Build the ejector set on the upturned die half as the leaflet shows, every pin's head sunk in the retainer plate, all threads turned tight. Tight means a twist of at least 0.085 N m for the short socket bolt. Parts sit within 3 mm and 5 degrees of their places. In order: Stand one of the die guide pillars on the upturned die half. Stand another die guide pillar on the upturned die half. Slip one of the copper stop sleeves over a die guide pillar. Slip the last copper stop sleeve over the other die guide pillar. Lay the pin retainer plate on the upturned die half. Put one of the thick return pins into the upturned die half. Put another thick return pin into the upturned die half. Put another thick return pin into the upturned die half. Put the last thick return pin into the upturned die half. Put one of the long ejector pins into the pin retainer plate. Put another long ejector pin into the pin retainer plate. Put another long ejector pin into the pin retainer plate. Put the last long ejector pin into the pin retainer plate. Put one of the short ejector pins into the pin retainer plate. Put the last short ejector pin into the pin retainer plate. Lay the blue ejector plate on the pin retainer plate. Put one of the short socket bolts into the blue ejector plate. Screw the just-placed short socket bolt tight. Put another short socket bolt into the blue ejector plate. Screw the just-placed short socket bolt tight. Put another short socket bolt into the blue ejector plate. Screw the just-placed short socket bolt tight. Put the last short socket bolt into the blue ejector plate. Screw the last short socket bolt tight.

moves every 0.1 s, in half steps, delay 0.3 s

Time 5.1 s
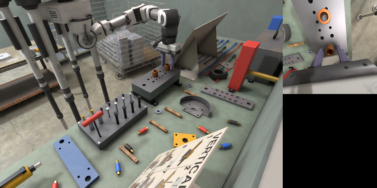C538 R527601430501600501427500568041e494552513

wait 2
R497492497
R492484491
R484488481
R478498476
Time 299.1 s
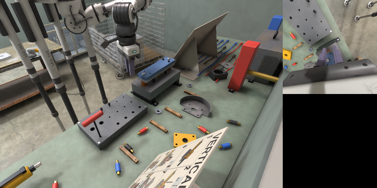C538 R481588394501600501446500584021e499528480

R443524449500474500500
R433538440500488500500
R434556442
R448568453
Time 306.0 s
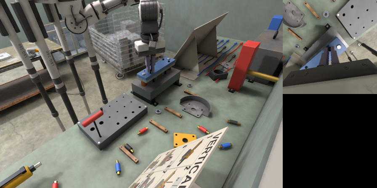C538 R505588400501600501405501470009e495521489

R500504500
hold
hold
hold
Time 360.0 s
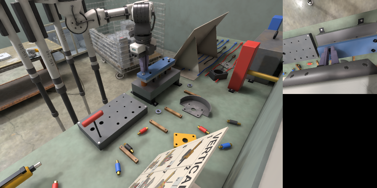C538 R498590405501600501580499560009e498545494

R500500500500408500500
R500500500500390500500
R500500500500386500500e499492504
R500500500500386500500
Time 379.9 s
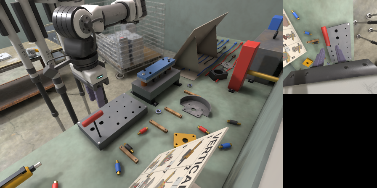C538 R459581337501600502427500568034e488530421

R500508500
hold
hold
R497514500500500497500
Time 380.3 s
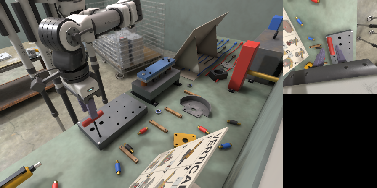C538 R457584333501600501426500568034e486531417

R496528499502500494500
R496542499
R498546499501500496500
R502540501
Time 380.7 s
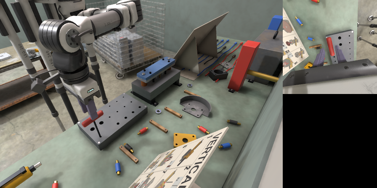C538 R456588333504600502427501568034e486532417

R502530501
R502516501
hold
hold
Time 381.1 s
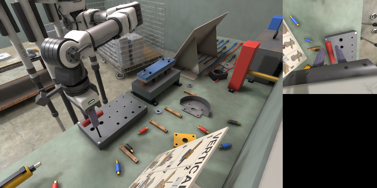C538 R457595333505600502426502568034e486535416

R500498500500500500466
R500500500
hold
hold
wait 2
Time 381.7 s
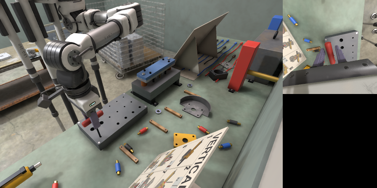C538 R457596333505600502426502568023e486535416

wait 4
R500486500
R500468500
R502440501
R503418505
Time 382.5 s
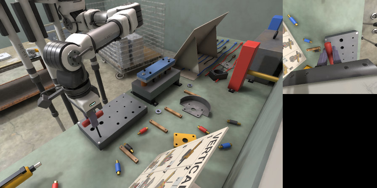C538 R457595333505600502427502568016e486535416

R512402520
R524402539
R540414558
R550430571
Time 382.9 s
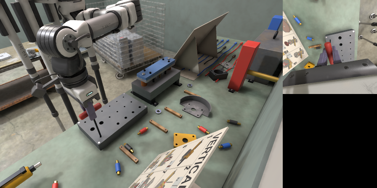C538 R457582334505600502427502568016e485527418

R556446582500494500500
R558458589500488500500
R561468591502480501500e530492594
R563476593500474503500
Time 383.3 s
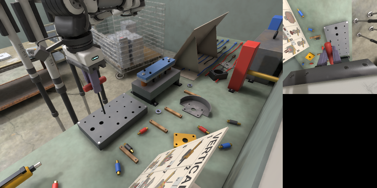C538 R465566346505600502426503567016e491520432

R563484593500472503500
R564488594500474500500
R564490594500476500500
R563492596500478503500
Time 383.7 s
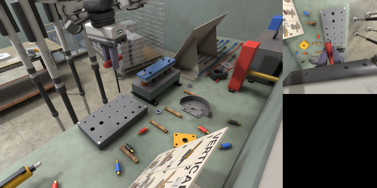C538 R478559365504600502417502556016e496519453

R563496596500480503500
R564496594500480500500
R564496594500482500500
R564496594500482500500e475486594
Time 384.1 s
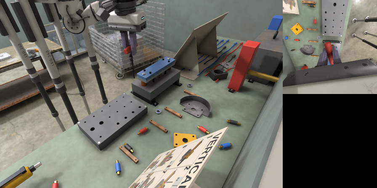C538 R492557387502600501408501540016e497520473

R564498594500482500500e469480589
R564496594500482500500
R563496593499482502500
R561496589500482503500
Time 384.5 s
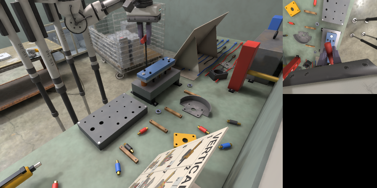C538 R505557406502600501404501527016e493518493

R553500579502484501500
R542506565500488500500
R529516543
R519520524
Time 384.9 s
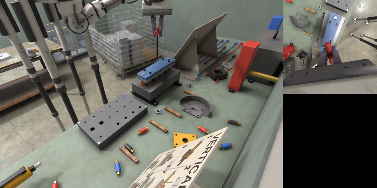C538 R516556422500600501401500516016e488520506

R508516509501498498500
hold
hold
hold
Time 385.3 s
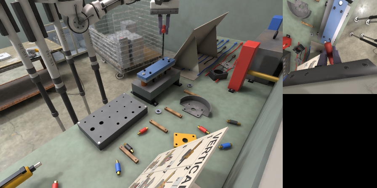C538 R522560430501600501401500512016e487523510

R500502497500498500500
R498506496500496500500
R498508496498494499500
R498508496500494497500
